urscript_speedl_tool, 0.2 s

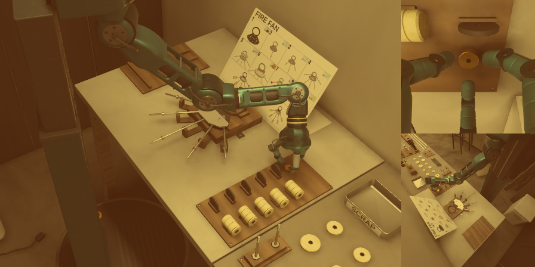R 302 1275 1127, 0 100 -1, -7 1 100, 38, tips 0 -27 152, 24 14 152, -23 13 153. Base. Camera 1324, 1 71 70, 100 -1 0

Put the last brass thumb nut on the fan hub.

speedl(in_tool([0.001, 0.001, 0.067, 0.00, 0.00, 0.00]), a=5)
rq_move(189)
set_thumb([0.000, 0.000, 0.000])
set_index([0.000, 0.000, 0.000])
set_middle([0.000, 0.000, 0.000])
set_base([0.000, 0.000, 0.00])
